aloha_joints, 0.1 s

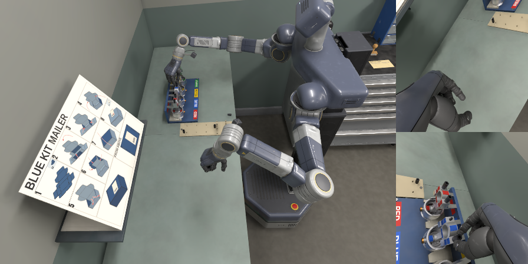R joints 38 78 -62 52 88 -76 -44, 647 -253 157, 0 0 -100, 63 77 0, 2, tips 14 34 125, 16 57 127, 7 45 72, -10 41 65, -21 40 57. L joints 78 87 -63 96 92 -96 -7, 419 372 241, -24 11 -96, -88 40 26, 12, tips 15 -27 124, 15 -65 125, 7 -43 74, -10 -40 66, -22 -39 60. Torso joints 590. Base. Camera 410 880 1074, 8 -64 -77, -100 -2 -9
[1.366, 1.513, -1.096, 1.682, 1.612, -1.670, -0.115, 0.13, 0.015, -0.027, 0.124, 0.015, -0.065, 0.125, 0.007, -0.043, 0.074, -0.010, -0.040, 0.066, -0.022, -0.039, 0.060, 0.672, 1.358, -1.087, 0.907, 1.536, -1.320, -0.761, 0.02, 0.014, 0.034, 0.125, 0.016, 0.057, 0.127, 0.007, 0.045, 0.072, -0.010, 0.041, 0.065, -0.021, 0.040, 0.057, 0.590, 0.000, 0.000, 0.000]

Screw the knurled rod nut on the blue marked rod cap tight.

[1.366, 1.513, -1.096, 1.682, 1.612, -1.670, -0.115, 0.12, 0.015, -0.027, 0.124, 0.015, -0.066, 0.125, 0.006, -0.043, 0.074, -0.010, -0.040, 0.066, -0.021, -0.039, 0.060, 0.672, 1.358, -1.087, 0.909, 1.535, -1.320, -0.760, 0.08, 0.016, 0.030, 0.125, 0.015, 0.062, 0.127, 0.007, 0.045, 0.072, -0.010, 0.041, 0.064, -0.021, 0.040, 0.057, 0.590, 0.000, 0.000, 0.000]
